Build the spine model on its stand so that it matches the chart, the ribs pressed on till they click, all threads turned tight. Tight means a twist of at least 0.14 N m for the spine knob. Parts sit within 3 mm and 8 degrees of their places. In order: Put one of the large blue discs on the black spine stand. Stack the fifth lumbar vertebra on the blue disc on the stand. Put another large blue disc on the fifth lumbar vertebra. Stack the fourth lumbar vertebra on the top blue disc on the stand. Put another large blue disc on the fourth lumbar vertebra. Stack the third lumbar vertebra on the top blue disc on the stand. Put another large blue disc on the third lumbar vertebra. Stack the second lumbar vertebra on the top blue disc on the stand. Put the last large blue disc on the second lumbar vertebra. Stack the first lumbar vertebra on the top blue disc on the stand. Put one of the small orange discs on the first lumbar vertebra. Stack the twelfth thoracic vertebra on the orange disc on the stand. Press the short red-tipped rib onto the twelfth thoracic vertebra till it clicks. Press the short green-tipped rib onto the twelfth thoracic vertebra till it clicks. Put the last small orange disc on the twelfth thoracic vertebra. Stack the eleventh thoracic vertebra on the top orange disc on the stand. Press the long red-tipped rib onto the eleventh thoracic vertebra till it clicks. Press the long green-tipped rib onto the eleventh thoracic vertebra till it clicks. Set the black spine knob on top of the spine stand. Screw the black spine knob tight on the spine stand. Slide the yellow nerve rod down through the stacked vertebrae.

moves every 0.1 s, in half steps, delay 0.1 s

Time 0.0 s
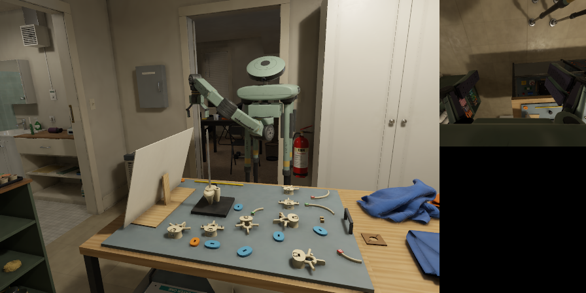C513 R464554671500600500593500464120e511535607

hold
R486500503500500506500
R463502506503500514500
R431504512504500524500
R401506517507500535500
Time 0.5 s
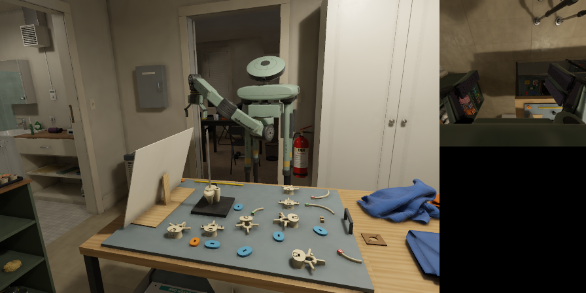C513 R457554673491600502593509464120e510535608

R383506521507500544500
R377506521507500547500
R392504517507500541500
R418502511506500531500e483526500
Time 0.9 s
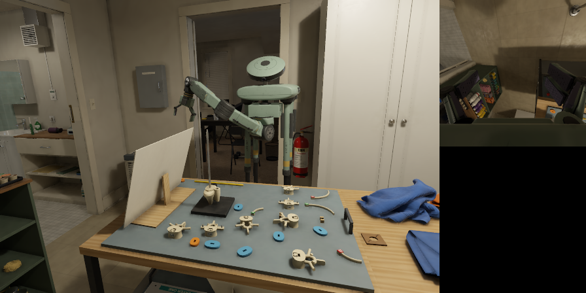C513 R435555676466594506587534465120e508537610

R450500507504500521500e484526499
hold
R496500501
hold
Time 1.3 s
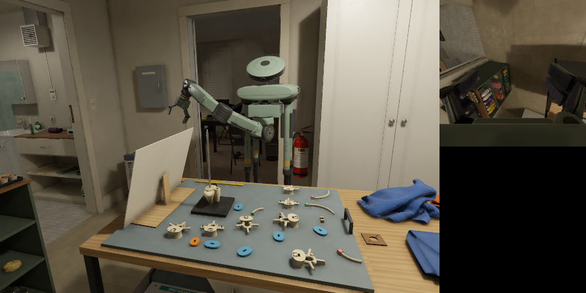C513 R427555678455589508583545466120e505541610

hold
B495500500
B484500500
B468500500
B453500500
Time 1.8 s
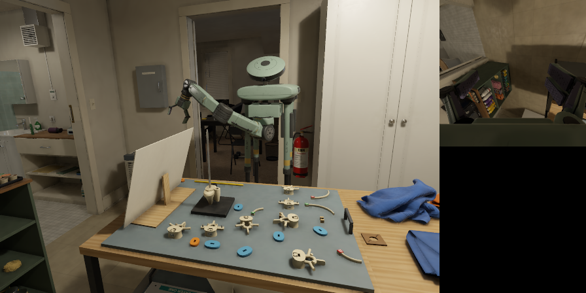C513 R427556679455589508583545466120e506541612

B445500500
B442500500
B443500500
B450500500
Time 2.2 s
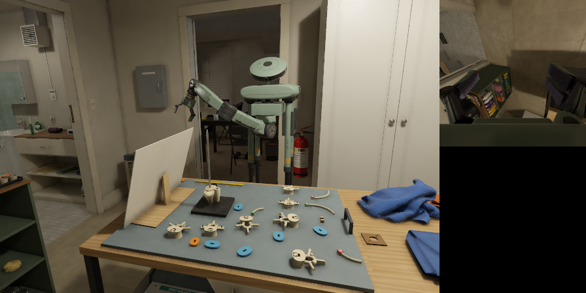C513 R436555702455589508582545466120e516541637

B462500500
B479500500
hold
hold
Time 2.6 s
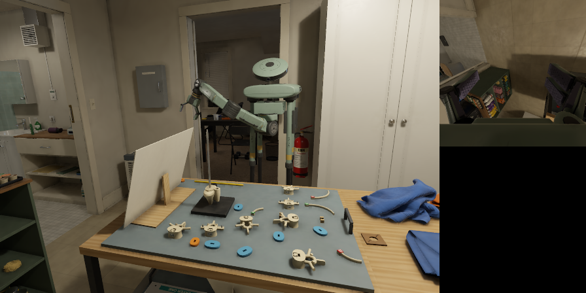C513 R442555716455589508582545466120e520541647

hold
hold
hold
hold
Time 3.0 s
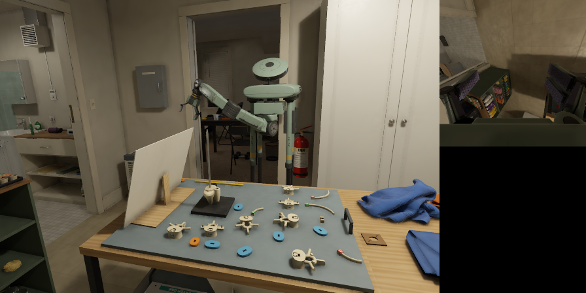C513 R441555715455589508583545466120e519541647

hold
R507496479501490499500
R517494455503478497500
R530488422506464497500
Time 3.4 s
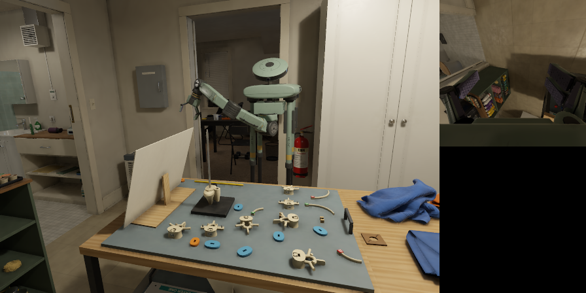C513 R443555711455589506585545472120e521540645

R537486401506454497500
R541482386507448499500
R544482383507446499500
R544484383506444500500e562492455
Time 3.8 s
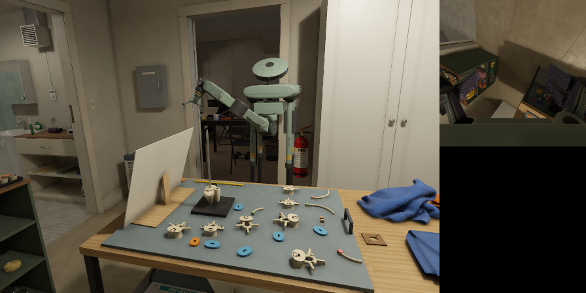C513 R450552692455589496589545501120e530538637

R544484383506444503500
R543484384507444504500
R543482381506444506500
R544482380504444507500
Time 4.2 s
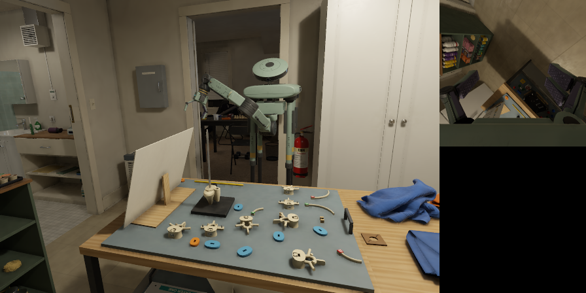C513 R460548664458589482578546542120e548536625

R543482384504446510500e564498471
R543482384504446513500
R540484393504452513500
R533488411503460511500
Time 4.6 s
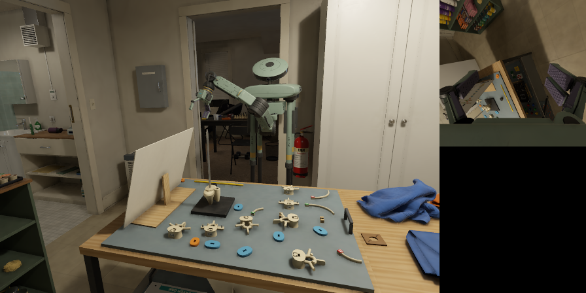C513 R468544641459586469553550569120e561536620

R523490441501472507500
R511496469500484503500
hold
hold
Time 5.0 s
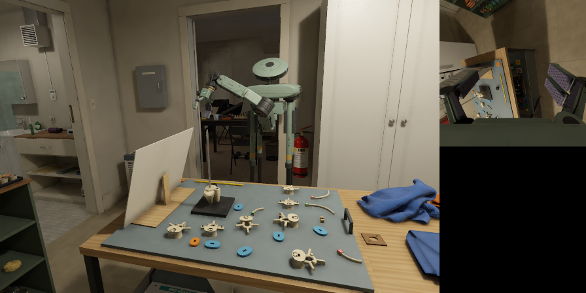C513 R472543632461585465541550576120e565536618

hold
B504500500
B515500500
B531500500
B546500501
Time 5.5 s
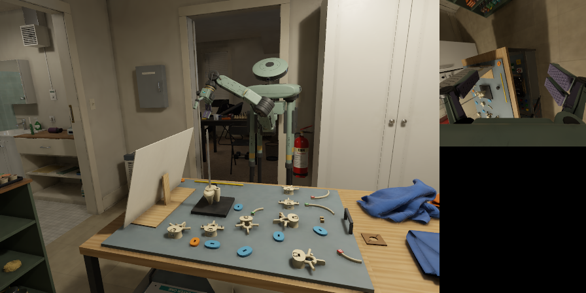C513 R470543630461585464542551575120e563536613

B555500501
B559500501
B557500500
B549500500
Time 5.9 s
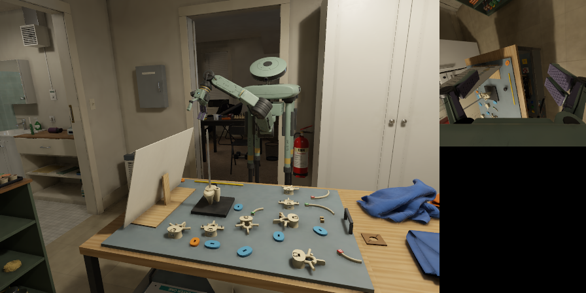C513 R463543610461585465541551576120e557536597

B539500500
B523500501
hold
hold
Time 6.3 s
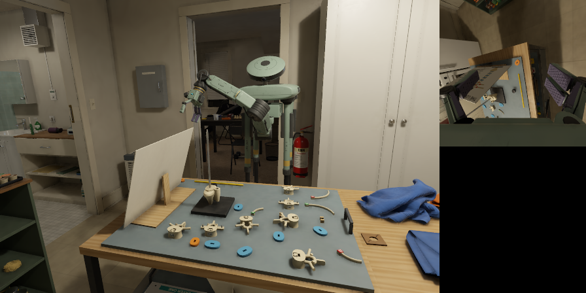C513 R457544594461585465542550576120e551536581

R501496504
hold
hold
hold
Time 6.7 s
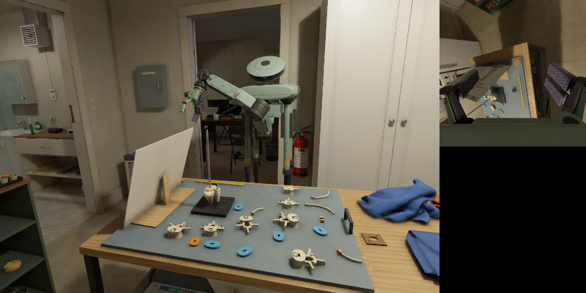C513 R457543595461585465541550576120e551536581

hold
hold
hold
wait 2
B496500500
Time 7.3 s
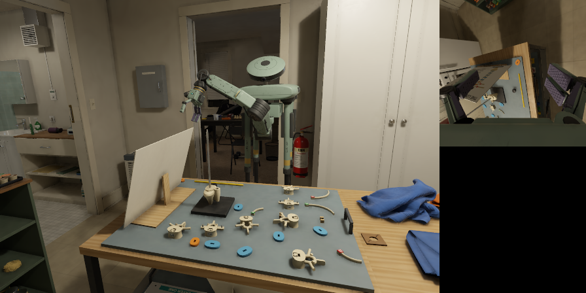C513 R457543595461585465541550576120e551536581

B485500500
B469500500
B454500500
B444500500
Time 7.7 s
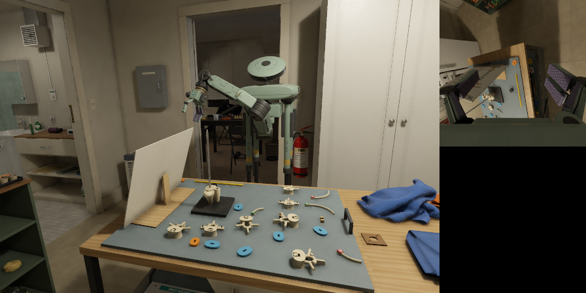C513 R461543604461585465541550576120e555536591

B440500500
B442500499
B450500499
B462500500
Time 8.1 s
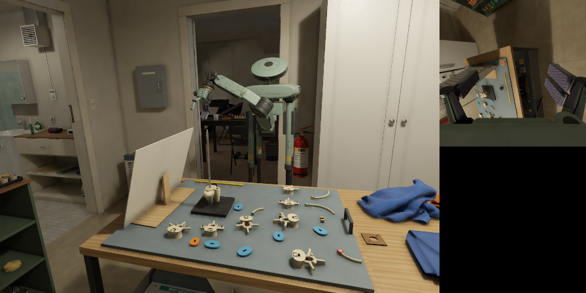C513 R470543628461585465541551576120e564536613

B477500500
hold
hold
hold
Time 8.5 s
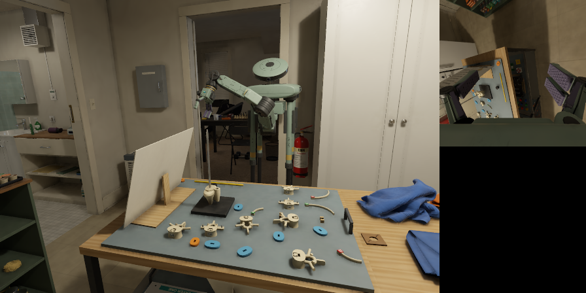C513 R472543633461585464541551576120e566536619

hold
hold
hold
hold
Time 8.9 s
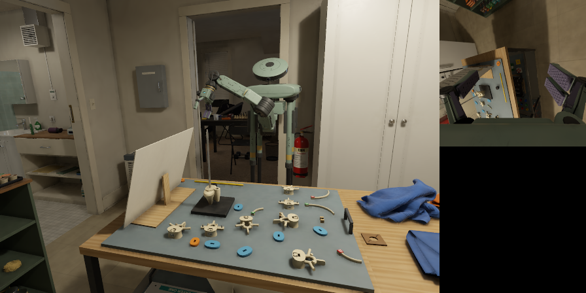C513 R472543633461585465541550576120e566536619

hold
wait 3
B491500500
B476499501
B459498502
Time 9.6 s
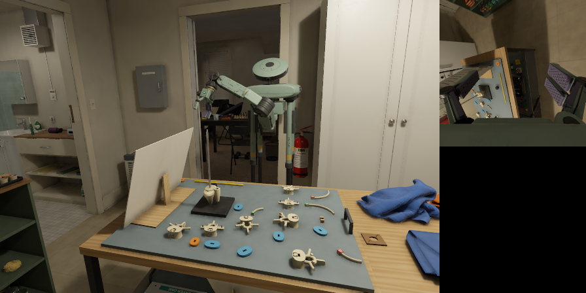C513 R472544634461585465542550576120e566536620

B449497502
B446497501
B452497501
B463498501
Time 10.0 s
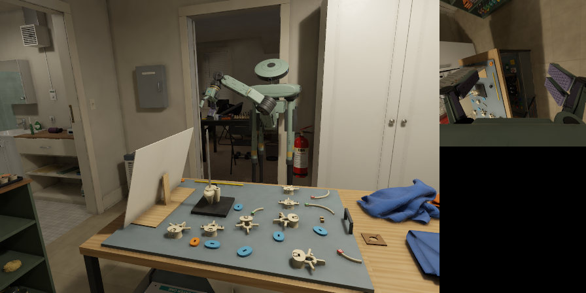C513 R480543656461585464541551576120e574536642

B481499501
hold
hold
hold
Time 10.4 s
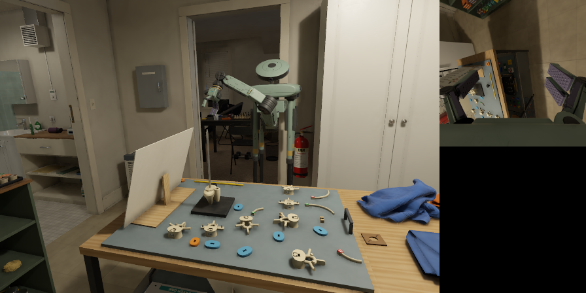C513 R482544659461585464541550576120e576536647

hold
hold
hold
hold
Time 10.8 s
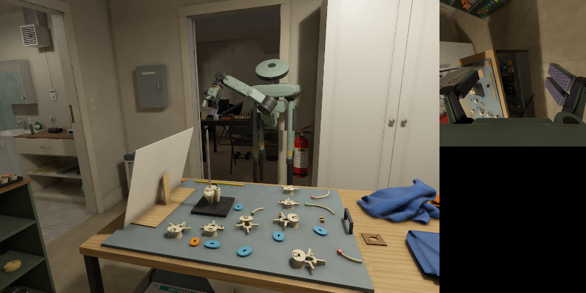C513 R482543659461585464541550576120e576536646

hold
hold
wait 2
B505500500
B516499500
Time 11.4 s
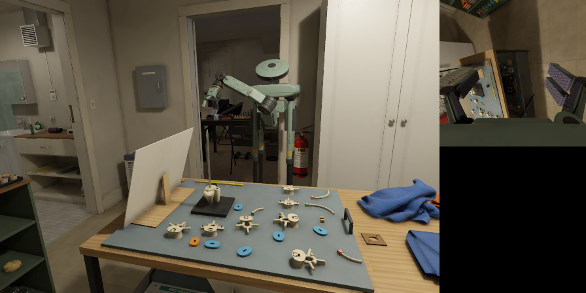C513 R482543660461585464541550576120e576536646

B532499500
B547499500
B554499500
B552498500
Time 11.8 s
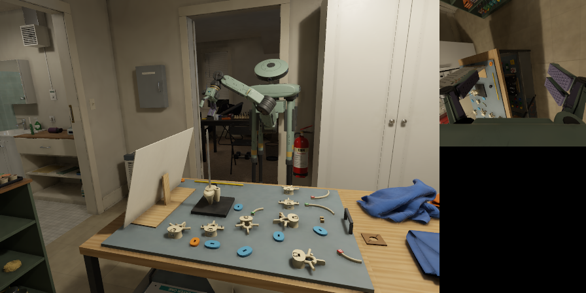C513 R477543650461585464541551576120e571536636

B543498500
B529499500
hold
hold
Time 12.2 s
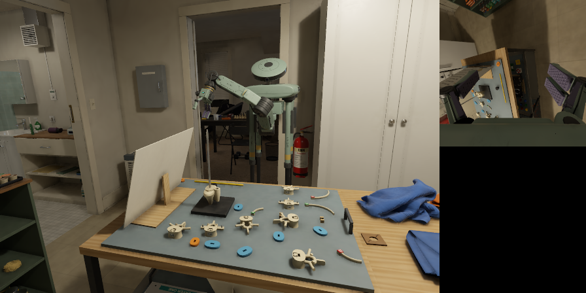C513 R470544631461585465541550576120e564536618

hold
hold
hold
hold
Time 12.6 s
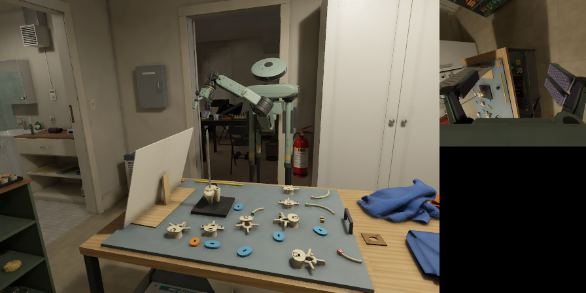C513 R470543632461585464541550576120e564536619

hold
hold
hold
hold
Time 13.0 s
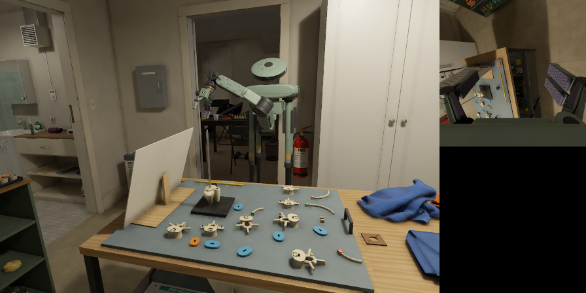C513 R470543632461585464541550576120e564536619

hold
B495500500
B483500500
B467500500
B453499501
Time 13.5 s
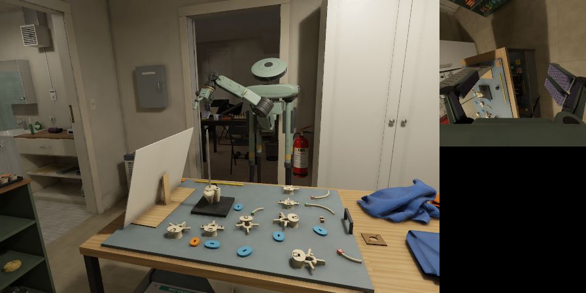C513 R471544635461585465541550576120e566536625

B446499501
B448499501
B457500500
B473500500
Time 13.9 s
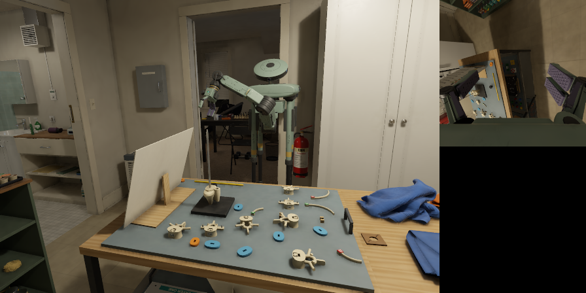C513 R479543656461585464541551576120e574536644

B489500500
hold
hold
hold
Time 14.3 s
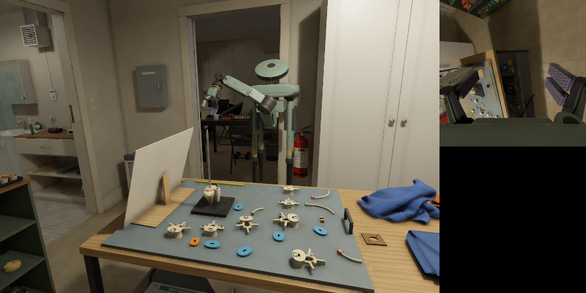C513 R481543660461585464541551576120e575536647

hold
hold
hold
hold
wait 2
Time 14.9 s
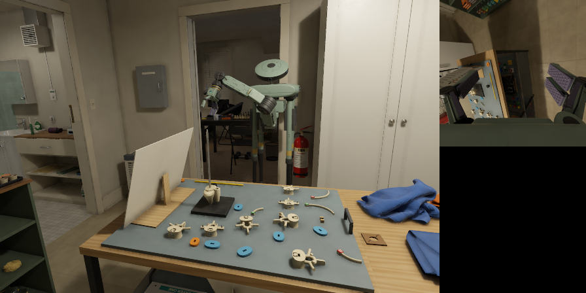C513 R481543660461585464541550576120e575536647

B501500500
B510500500
B525500500
B540500500
B550501500
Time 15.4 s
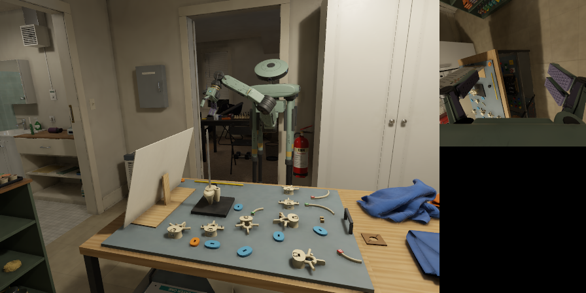C513 R478543652461585464541551576120e572536639

B555501500
B550501500
B538500500
B520500500
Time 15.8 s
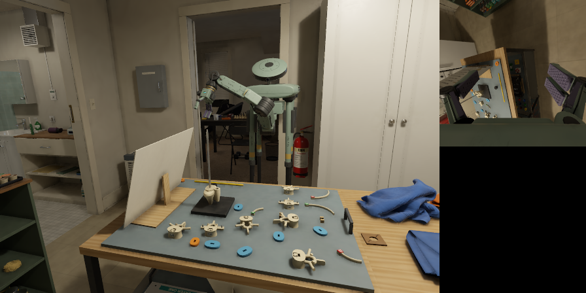C513 R471544634461585465541550576120e566536623

hold
hold
hold
hold
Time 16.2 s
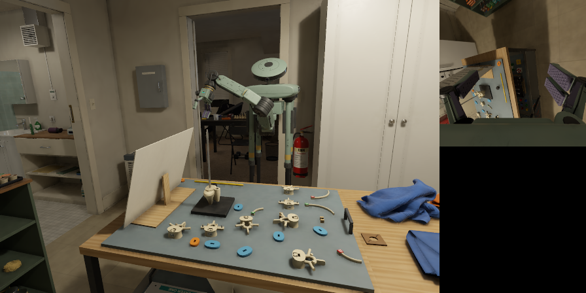C513 R470543632461585464541551576120e564536618

hold
hold
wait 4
B495500500
B483500500
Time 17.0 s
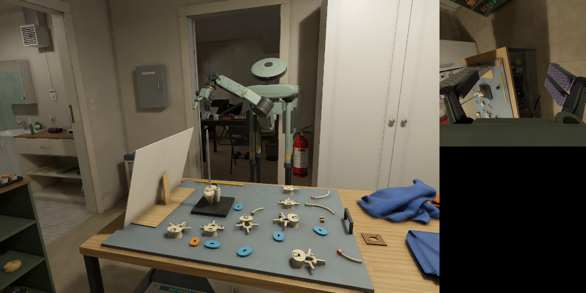C513 R470543631461585464541550576120e565536619

B467499500
B454499500
B447498500
B447499500
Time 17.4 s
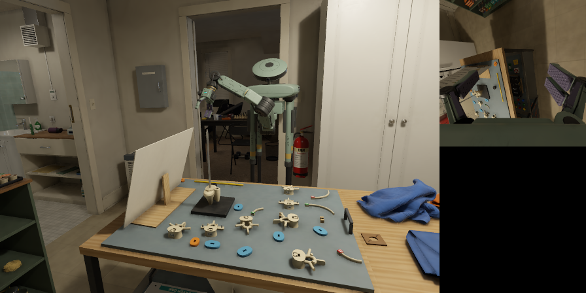C513 R474543642461585465541550576120e568536629

B456499500
B472499500
hold
hold
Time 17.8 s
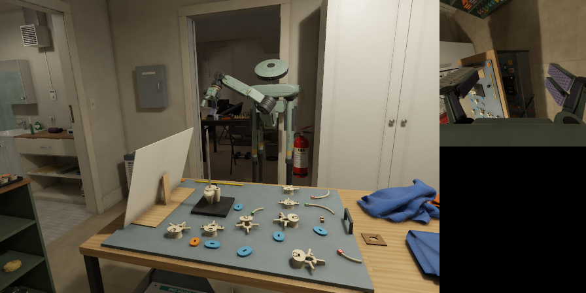C513 R481543661461585464541551576120e575536647

hold
hold
hold
hold
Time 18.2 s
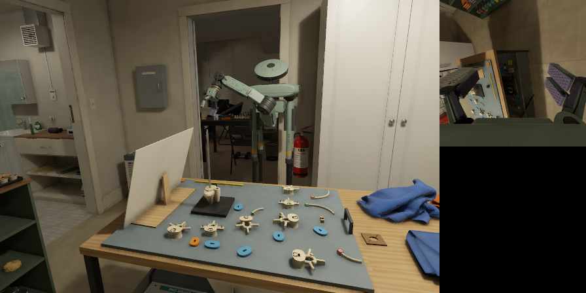C513 R480543659461585464541551576120e574536646

hold
hold
hold
hold
